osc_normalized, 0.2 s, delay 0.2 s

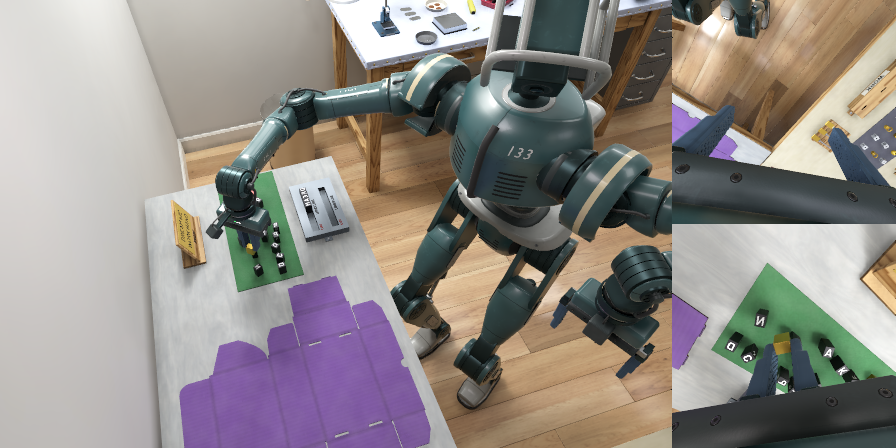R 530 -326 75, 0 0 -100, 45 -89 0, 17. L 292 356 240, 0 0 -100, 0 100 0, 110. Base. Camera 835 390 1031, -40 -50 -77, -75 66 -4

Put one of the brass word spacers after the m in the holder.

[-0.149, -0.011, 0.003, -0.002, -0.004, -0.492, 0.84, 0.000, 0.000, 0.000, 0.000, 0.000, 0.000, -1.00, 0.000, 0.000, 0.000]
